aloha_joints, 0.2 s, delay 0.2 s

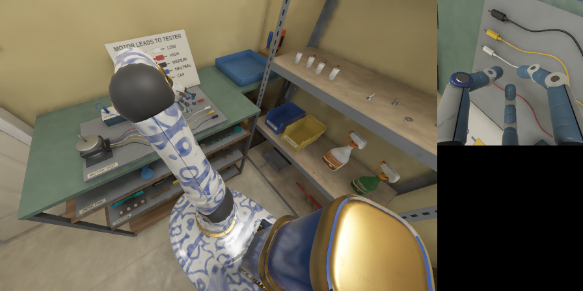R joints -5 20 -35 97 -21 64 -77, 425 -294 95, -18 -48 -86, 48 72 -50, 25, tips 0 -20 146, 18 10 147, -18 11 147. Torso joints 387. Camera -18 91 552, 34 -48 -81, -82 -58 0
[-0.082, 0.350, -0.610, 1.684, -0.372, 1.120, -1.348, 0.18, 0.000, -0.020, 0.146, 0.018, 0.010, 0.147, -0.018, 0.011, 0.147, 0.387]

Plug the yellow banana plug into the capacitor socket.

[-0.111, 0.348, -0.659, 1.816, -0.596, 1.049, -1.361, 0.18, 0.000, -0.021, 0.147, 0.018, 0.010, 0.147, -0.018, 0.011, 0.147, 0.387]
